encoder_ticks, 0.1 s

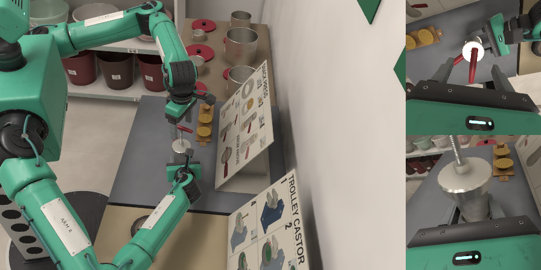R joints 54 57 -74 111 -53 37 -69, 515 -103 36, 5 92 -39, 100 -5 0, 54. L joints 102 4 -88 89 -78 93 46, 515 -109 197, 0 1 -100, -63 -77 -1, 80. Torso joints 584. Camera 403 -907 979, 16 69 -71, 98 -18 4
2662,2692,1211,3307,1441,2470,1264,54,3207,2092,1041,3058,1157,3106,2572,80,584

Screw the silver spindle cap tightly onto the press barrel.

2663,2690,1207,3304,1438,2472,1268,44,3206,2092,1041,3059,1157,3106,2572,40,583
